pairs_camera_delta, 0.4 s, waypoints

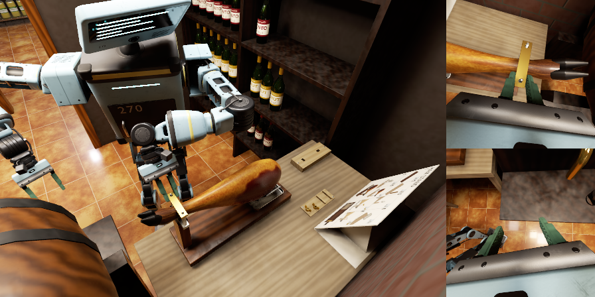R -644 170 913, 39 85 35, -65 52 -55, 75. L -164 148 772, 35 92 19, -82 40 -42, 22. Base. Camera 942, 1 -71 -70

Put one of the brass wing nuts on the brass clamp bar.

R: position x=-1 y=+0 z=-1 | L: position x=-1 y=-1 z=+1 rotation rx=-0.5 ry=-0.2 rz=-0.4 grip=+25 | base forward=+0 left=+0 turn_left=+0.0
